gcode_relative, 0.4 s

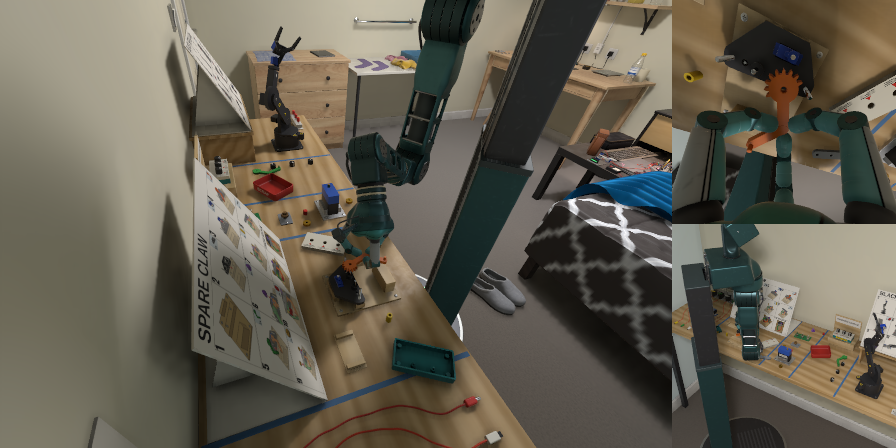R 118 330 60, 0 2 -100, 57 -82 -1, 14, tips 0 -16 136, 12 7 136, -13 7 136. Base. Camera 13 814 565, 27 -72 -64, -92 -38 5

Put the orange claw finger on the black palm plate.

G91 G1 X-0.6 Y-0.2 Z-7.2 A0.0 B0.0 C0.0 S0.0
M100 (index) 0.0 -1.0 0.0
M100 (middle) 0.0 -1.0 0.1
